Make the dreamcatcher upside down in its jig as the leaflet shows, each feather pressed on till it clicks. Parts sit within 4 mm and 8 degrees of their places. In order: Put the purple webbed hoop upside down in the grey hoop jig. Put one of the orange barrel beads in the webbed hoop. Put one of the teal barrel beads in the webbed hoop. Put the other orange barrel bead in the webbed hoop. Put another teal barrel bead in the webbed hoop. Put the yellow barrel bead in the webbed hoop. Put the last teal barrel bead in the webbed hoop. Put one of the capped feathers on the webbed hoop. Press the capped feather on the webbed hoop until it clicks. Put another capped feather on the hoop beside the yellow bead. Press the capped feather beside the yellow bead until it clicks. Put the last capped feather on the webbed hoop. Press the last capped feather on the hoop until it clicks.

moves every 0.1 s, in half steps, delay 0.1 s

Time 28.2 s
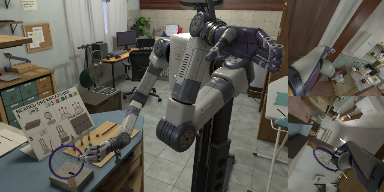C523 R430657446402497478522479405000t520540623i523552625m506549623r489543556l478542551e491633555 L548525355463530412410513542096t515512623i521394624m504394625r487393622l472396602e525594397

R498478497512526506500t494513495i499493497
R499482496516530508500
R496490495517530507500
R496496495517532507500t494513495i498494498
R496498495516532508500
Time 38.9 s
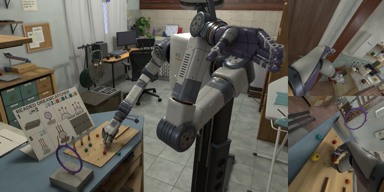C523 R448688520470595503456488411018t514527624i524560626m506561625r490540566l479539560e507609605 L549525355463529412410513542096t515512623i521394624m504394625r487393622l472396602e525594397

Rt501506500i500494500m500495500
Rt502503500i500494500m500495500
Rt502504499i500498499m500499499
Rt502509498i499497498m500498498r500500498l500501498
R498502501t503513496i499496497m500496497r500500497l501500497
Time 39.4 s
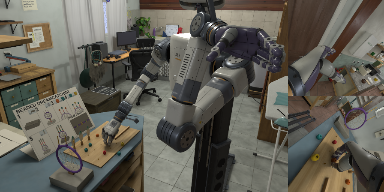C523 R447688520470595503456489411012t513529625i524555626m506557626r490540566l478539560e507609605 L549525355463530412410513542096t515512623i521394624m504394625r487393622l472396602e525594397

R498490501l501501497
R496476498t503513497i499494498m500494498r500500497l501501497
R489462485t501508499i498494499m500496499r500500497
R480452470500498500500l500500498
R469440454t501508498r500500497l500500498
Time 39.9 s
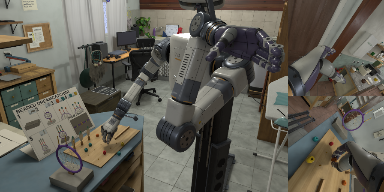C523 R446683518470595502456488411010t515531625i524556626m506557625r490540561l479540555e505607606 L548525355463529412410513542096t515512623i521394624m504394625r487393622l472396602e525594397

R459432443500498500500i499495498l500500498
R455430439499496498500
R453428435r500501498l500501498
R453430432500498500500
R455432431500496500500
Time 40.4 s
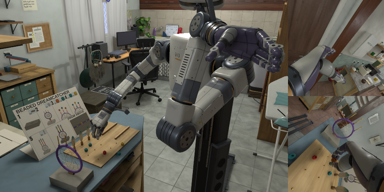C523 R435665502470595501458488410010t514531625i524555626m506557625r490541558l478541552e491606600 L548525355463530412410513542096t515512623i521394624m504394625r487393622l472396602e525594397

R453432432t500509497r500501499l500501499
R452434434
R452434431498498501500
R452436431498496501500r500501499
R451436429500496500500
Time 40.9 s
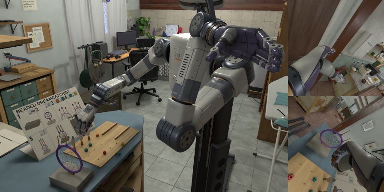C523 R422647484470595500461488409010t514531624i524555626m506557625r490542557l478542551e477610584 L548525355463530412410513542096t515512623i521394624m504394625r487393622l472396602e525594397

R452438431
R450438428500498500500
R451442429498496501500
R455452434
R462466444500498500500t502510498i499495498m500495498
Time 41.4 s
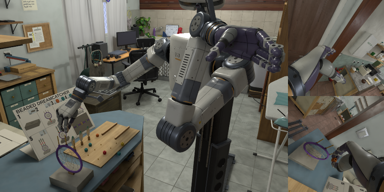C523 R409631465470595500463488408010t514531624i524555626m506557625r490542556l478542551e463609563 L548525355463530412410513542096t515512623i521394624m504394625r487393622l472396602e525594397

R472484461t502511498i498494498
R482498476t502508498i499495498m500496498
R492506489
Rm499496498
Rt501509498
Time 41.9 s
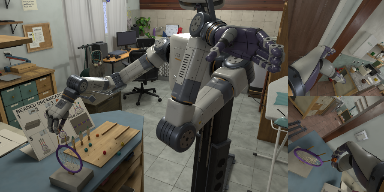C523 R404629457470595500464488407010t514530624i524555625m507556625r490542556l478542551e459607552 L548525355463530412410513542096t515512623i521394624m504394625r487393622l472396602e525594397

R500502500
hold
hold
R496510498500498493500
R492518496501498484500
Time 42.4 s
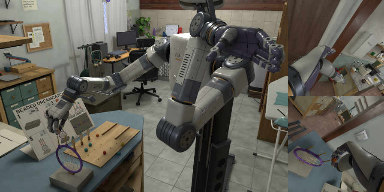C523 R404629457471596500464488407010t514530624i525555625m506556625r490542556l478542551e459607552 L548525355463530412410513542096t515512623i521394624m504394625r487393622l472396602e525594397

R493520497501500487500
R496522498
R498528501
R500532500500500500500
R501538502
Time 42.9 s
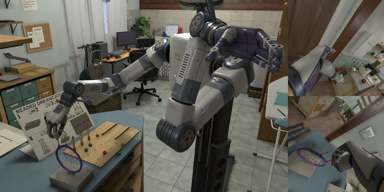C523 R403636457478597500464491407010t514530624i525555625m506556625r490542556l478542551e459608550 L548525355463530412410513542096t515512623i521394624m504394625r487393622l472396602e525594397

R500542500
R500536500
R500524500
R500512500
hold
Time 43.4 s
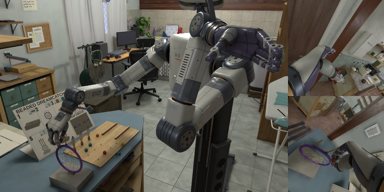C523 R403644457478597500464491407010t514530624i524555625m506556625r490542556l478542551e462611550 L548525355463530412410513542096t515512623i521394624m504394625r487393622l472396602e525594397

Rt501510497
Rt501511497i498495498m500496498
Rt501509498i498496499
Rt501503500i500498500m500498500
Rt500498500i501501500m500501500
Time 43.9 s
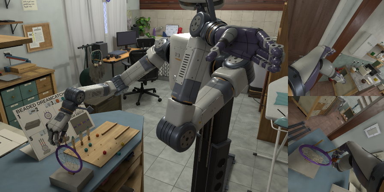C523 R403644457478597500464491407010t513531624i524555626m506557625r490542556l478542551e462611550 L548525355463530412410513542096t515512623i521394624m504394625r487393622l472396602e525594397

Rt501496500i501503500m500503500
Rt500495500i500506500m500505500
Rt501488500i500517500m500516500r500499502l501498502
Rt501493500i499515500m500513500r500498506l500499503
Rt501497500r500500505l501498506
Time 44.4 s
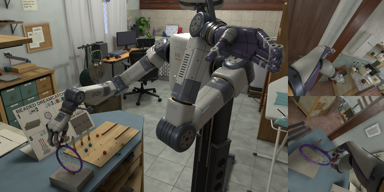C523 R403645457478598500464492407030t514522625i525566626m506567626r490542558l478541552e462611550 L548525355463530412410513542096t515512623i521394624m504394625r487393622l472396602e525594397

Rt501501500i499503500r500499503l500500504
Rr500500502l500500502
R500496500r500500502l500500502
R500486500r500500502
R500470500r500500502
